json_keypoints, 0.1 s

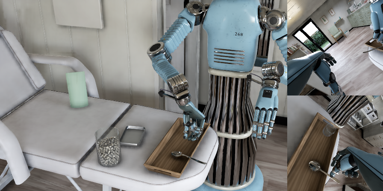R 574 -62 115, 63 -7 -78, -66 48 -58, 18, tips 16 71 128, 25 106 127, 7 106 127, -9 63 71, -20 60 62. L 514 211 184, 0 0 -100, -100 0 0, 108, tips 16 -23 126, 25 -155 127, 6 -155 127, -11 -156 122, -28 -156 103. Camera 1861 310 1002, -81 -36 -46, -39 92 -4
{"right": {"points": [498.3, -54.0, 207.8, 586.3, -71.1, 125.9, 560.9, -52.9, 103.7], "thumb": [16.0, 71.4, 127.7], "index": [25.2, 106.0, 127.1], "middle": [7.0, 106.5, 126.8], "ring": [-9.2, 62.8, 71.4], "little": [-20.4, 60.5, 62.4]}, "left": {"points": [514.0, 210.6, 304.0, 449.9, 210.7, 184.0, 577.9, 210.7, 183.9], "thumb": [16.1, -22.9, 126.4], "index": [24.9, -155.2, 127.3], "middle": [6.5, -155.1, 127.3], "ring": [-11.4, -155.8, 122.5], "little": [-28.0, -155.7, 103.1]}}

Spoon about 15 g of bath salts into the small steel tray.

{"right": {"points": [497.7, -13.8, 200.1, 594.5, -37.9, 131.1, 574.9, -22.3, 107.0], "thumb": [15.9, 73.6, 127.3], "index": [25.3, 105.7, 127.6], "middle": [7.0, 106.1, 126.6], "ring": [-9.2, 62.9, 70.6], "little": [-20.0, 60.1, 61.7]}, "left": {"points": [513.9, 210.6, 304.0, 449.9, 210.7, 184.0, 577.9, 210.8, 184.1]}}
